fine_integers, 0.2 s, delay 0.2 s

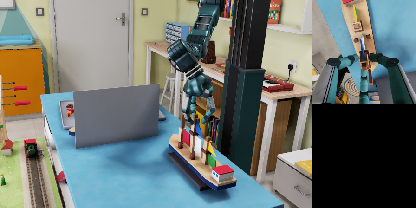R 311 524 189, -2 1 -100, 84 -54 -2, 31, tips 0 -24 153, 20 12 153, -20 12 152. Base. Camera 690 1544 624, -21 -92 -34, -98 21 3
31142,52406,18867,-27425,-14901,136,3080,0,-2392,15254,2047,1182,15253,-2039,1177,15238,0,0,0

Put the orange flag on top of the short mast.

31581,51944,22880,-27610,-14555,129,3159,0,-2441,15252,2003,1183,15250,-2153,1185,15240,0,-1,1
